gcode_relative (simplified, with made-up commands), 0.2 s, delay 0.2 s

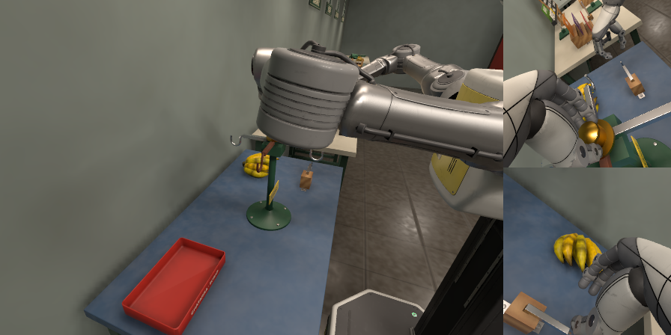R 491 -345 190, 0 0 -100, 100 -1 0, 36, tips 14 25 134, 26 77 135, 7 77 135, -10 43 71. L 581 -25 336, 0 1 -100, -15 99 1, 24, tips 15 -29 134, 26 -70 135, 7 -70 135, -11 -45 61. Base. Camera 387 704 616, 30 -82 -48, -93 -36 3

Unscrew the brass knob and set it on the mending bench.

T1 G91 G1 X0.0 Y0.0 Z0.0 A0.0 B0.0 C0.0 S36.0
T2 G91 G1 X0.3 Y0.3 Z0.0 A-0.2 B-0.2 C22.8 S9.7
T2 M100 (index) 0.0 0.7 -1.0
